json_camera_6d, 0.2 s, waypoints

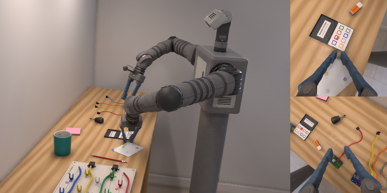R -105 12 2156, -40 91 2, -62 -29 73, 40. L -86 215 1865, -15 70 70, 98 2 19, 13. Camera 798, 8 -95 -31
{"right": {"position": [-0.105, 0.012, 2.156], "rotation": [-0.672, -0.281, -0.685, -0.620, -0.291, 0.728], "gripper": 0.040}, "left": {"position": [-0.086, 0.215, 1.865], "rotation": [-0.115, -0.711, 0.693, 0.982, 0.023, 0.186], "gripper": 0.013}}

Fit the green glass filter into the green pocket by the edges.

{"right": {"position": [-0.105, 0.012, 2.156], "rotation": [-0.672, -0.281, -0.685, -0.620, -0.291, 0.728], "gripper": 0.040}, "left": {"position": [-0.086, 0.217, 1.866], "rotation": [-0.114, -0.712, 0.693, 0.982, 0.024, 0.187], "gripper": 0.009}}
